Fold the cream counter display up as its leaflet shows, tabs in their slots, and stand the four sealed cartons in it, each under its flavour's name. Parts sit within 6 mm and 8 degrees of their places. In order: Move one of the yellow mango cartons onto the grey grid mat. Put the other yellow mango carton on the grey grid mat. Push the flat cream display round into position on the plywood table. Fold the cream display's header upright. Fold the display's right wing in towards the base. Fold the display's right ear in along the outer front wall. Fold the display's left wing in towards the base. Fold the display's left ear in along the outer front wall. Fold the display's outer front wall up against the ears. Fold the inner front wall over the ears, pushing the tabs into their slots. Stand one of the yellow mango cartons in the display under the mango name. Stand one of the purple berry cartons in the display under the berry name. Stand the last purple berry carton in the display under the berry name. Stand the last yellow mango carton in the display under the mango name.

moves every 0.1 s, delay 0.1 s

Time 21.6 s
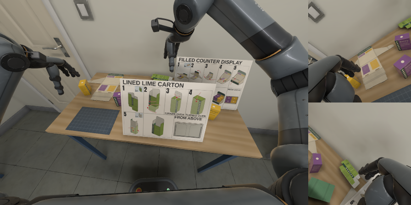C548 R515556359500600499495501600096t517487622i529606624m506607625r482607621e593541302 L408566338499600500505500400096t517513622i529394623m506393625r482393621e377578253

hold
R500498500 L500497500
R500492500e500492500 L500491500e500492500
R500483500e500483500 L500484500e500484499
R500477499e500478500 L500478499e500478500
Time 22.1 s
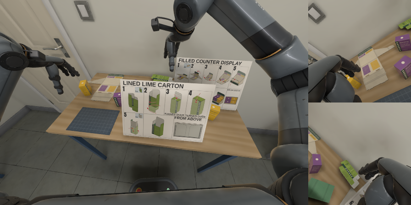C548 R515556359500600499495501600096t517487622i529606624m506607625r482607621e593542302 L408566338499600500505500400096t517513622i529394623m506393625r482393621e377579253

R500473499e499476500 L500473499e499476502
R500475500e499478500 L500475500e500477502
R500479500e500479500 L500479500e500479500
R500481500e501480500 L500481500e500480499
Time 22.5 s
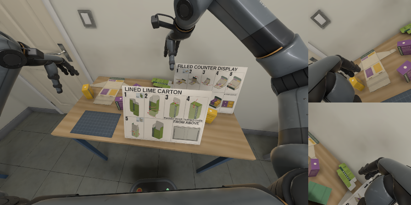C548 R515554359500600499495501600096t517487622i529606624m506607625r482607621e592541302 L408565339499600500505500400096t517513622i529394623m506393625r482393621e377579254

R500480500e500480500 L500479500e500479500
R500479500e500479500 L500479500e500479500
R501480500e501480500 L500480500e500480499
R501486500e502482499 L500486500e501483497
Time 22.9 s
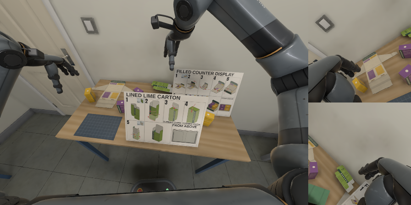C548 R515554359500600499495501600096t517487622i529606624m506607625r482607621e592541302 L407565339499600500505500400096t517513622i529394623m506393625r482393621e377579254

R500494500 L500493500
hold
L501500500
hold
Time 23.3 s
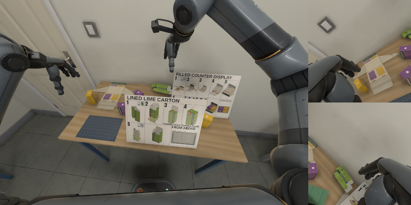C548 R515556359500600499495501600096t517487622i529606623m506607625r482607621e593541302 L407566339499600500505500400096t517513622i529394623m506393625r482393621e377579253

hold
R500499499
R499499499500500501500
R497500498499501503500
R494502496498501506500
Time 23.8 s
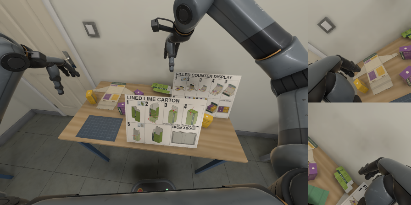C548 R515556359500600499495501600096t517487622i529606623m506607625r482607621e593541302 L408566339499600500505500400096t517513622i529394623m506393625r482393621e377578253

R491503494496502510500
R488504492494503514500e504508498
R486503489493504518500e505509497
R483501487491505521500e506511496
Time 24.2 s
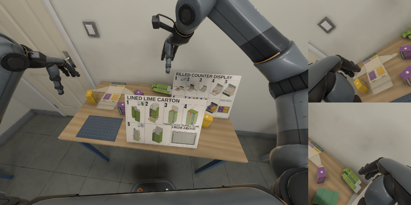C548 R511557356486599494498506600096t517487622i529606623m506607625r482607621e594544302 L408566339499600500505500400096t517513622i529394623m506393625r482393621e377578253

R482499486488507524500e507515496
R481495484485508528500e506517495
R481490482482510530500e510518492
R483486482478512532500e510520491
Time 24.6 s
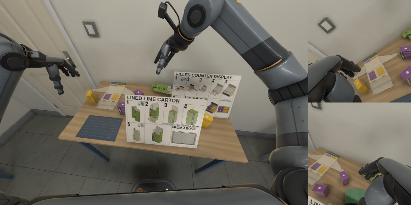C548 R501556349451585481503524597096t517487622i529606623m506607625r482607621e597550300 L408566339499600500505500400096t517513622i529394623m506393625r482393621e377578253

R486480483474513535500e511522489
R491474485470514536500e509524489
R497467488466515537500e511523486
R504463492461515538500e511524484
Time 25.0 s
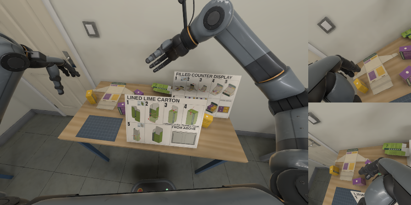C548 R494546342413540471500560580096t517487622i529606623m506607625r482607621e601559295 L408566339499600500505500400096t517513622i529394623m506393625r482393621e377578253

R513461496457515539500e510526482
R522461502453514539500e512524479
R531462509448513540500e512523477
R540465515445511541500e511523475
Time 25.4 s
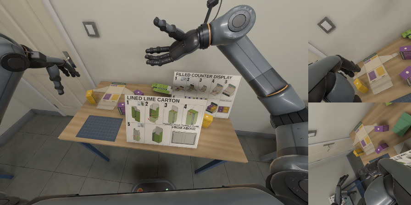C548 R498527341405471491470589533096t517487622i529606623m506607625r482607621e606569288 L408566339499600500505500400096t517513622i529394623m506393625r482393621e377579253

R549471520444508541500e510524473
R556478523442505542500e511520471
R562487525441503544500
R565496525441501545500
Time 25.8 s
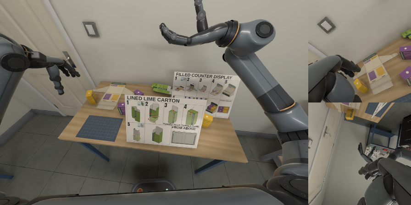C548 R520513351438437547422556472096t517487622i529606623m506607625r482607621e611577276 L408566339499600500505500400096t517513622i529394623m506393625r482393621e377579253

R567505525442498546500
R566514522445496547500
R565522519446495549500
R562527516448494551500
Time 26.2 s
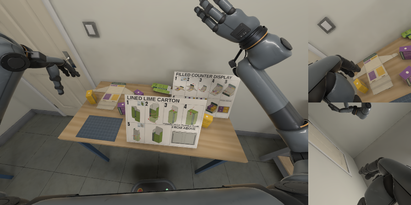C548 R550515363471471591416462461096t517487622i529606623m506607625r482607621e615583262 L408566339499600500505500400096t517513622i529394623m506393625r482393621e377578253

R559532512452495551500
R556537508454497552500
R552541504455499552500
R547545500456502550500
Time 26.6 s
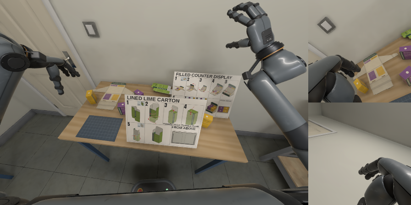C548 R575531368465520592475404512096t517487622i529606623m506607625r482607621e617585247 L408566339499600500505500400096t517513622i529394623m506393625r482393621e377579253

R541548497458506544500
R530547493463509533500e503493475
R520543491468511521500
R513538489472511510500
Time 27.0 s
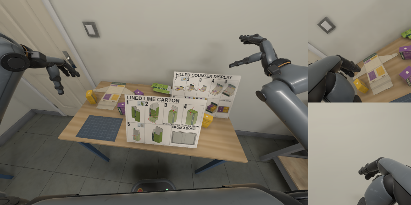C548 R592552367449544574536433565096t517487622i529606623m506607625r482607621e620581234 L408566339499600500505500400096t517513622i529394623m506393625r482393621e377578253

R509532487475509502500e505485490
R507528486478507498500e505486493
R505524485481506495500e504487495
R504521485483505494500e503490497
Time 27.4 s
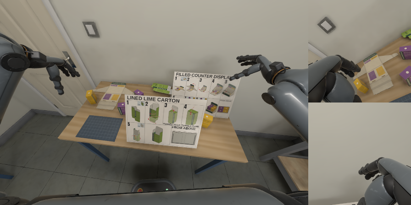C548 R597567360454566560551464578096t517487622i529606623m506607625r482607621e621577229 L408566339499600500505500400096t517513622i529394623m506393625r482393621e377578253

R503517486485504493500e503490498
R503514486487504493500e503490498
R503512487489503494500e502493499
R503509490491502495500
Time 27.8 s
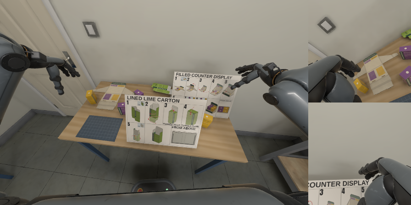C548 R599576353465581546554477581096t517487622i529606623m506607625r482607621e623573227 L408566339499600500505500400096t517513622i529394623m506393625r482393621e377579253

R502506492494501496500
R501504494496501497500
R501502497
R500501499499500499500
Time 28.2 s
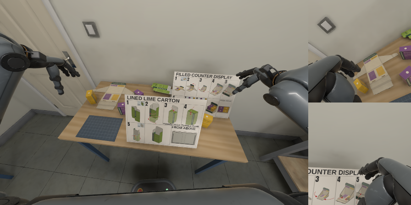C548 R600579349471588539555482582096t517487622i529606623m506607625r482607621e623571227 L408566339499600500505500400096t517513622i529394623m506393625r482393621e377578253

R500500500499500500500
R500500500
hold
Rt500501500r500499500
